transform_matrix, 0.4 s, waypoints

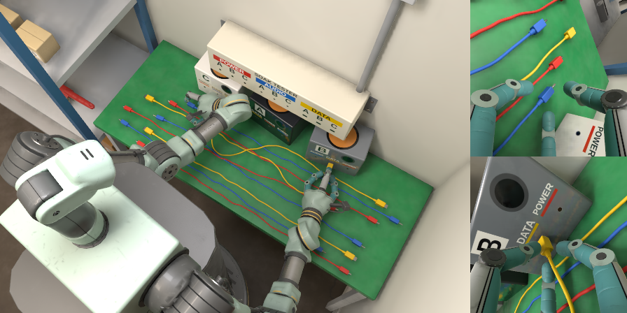R 577 -205 46, 92 27 -28, -27 -7 -96, 23, tips 0 -19 147, 17 10 146, -17 10 146. L 503 277 45, -8 74 -67, -7 66 75, 44, tips 0 30 147, 26 -15 147, -26 -15 147. Base. Camera 60 -323 1372, 27 26 -93, 63 -77 -3
right matrix: 0.276 -0.270 0.922 0.577 -0.961 -0.072 0.267 -0.205 -0.006 -0.960 -0.279 0.046; gripper: 0.023; thumb: 0.000 -0.019 0.147; index: 0.017 0.010 0.146; middle: -0.017 0.010 0.146
left matrix: -0.994 -0.072 -0.080 0.503 -0.107 0.661 0.743 0.277 0.000 0.747 -0.665 0.045; gripper: 0.044; thumb: 0.000 0.030 0.147; index: 0.026 -0.015 0.147; middle: -0.026 -0.015 0.147
base: 0.000 0.000 0.000

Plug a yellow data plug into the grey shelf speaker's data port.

right matrix: 0.273 -0.262 0.926 0.578 -0.962 -0.069 0.264 -0.205 -0.005 -0.963 -0.271 0.046; gripper: 0.017; thumb: 0.000 -0.014 0.147; index: 0.013 0.008 0.146; middle: -0.013 0.008 0.146
left matrix: -0.994 -0.071 -0.080 0.503 -0.107 0.661 0.743 0.277 0.000 0.747 -0.665 0.045; middle: -0.027 -0.016 0.147
base: 0.000 0.000 0.001
